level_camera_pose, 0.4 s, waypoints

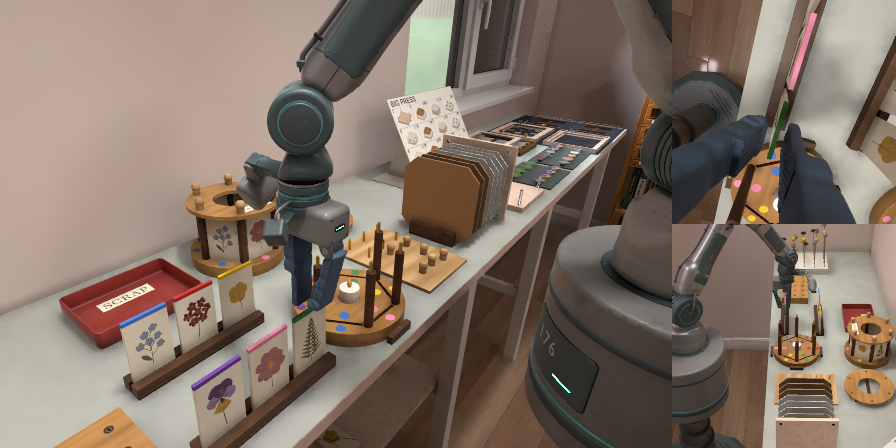R -38 355 517, 0 100 0, -77 0 64, 18. Base. Camera 496, 1 43 90, 100 -2 0
R491589379500600500423500564018 B500500500

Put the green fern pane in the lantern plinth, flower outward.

R491598379500600499423500564018
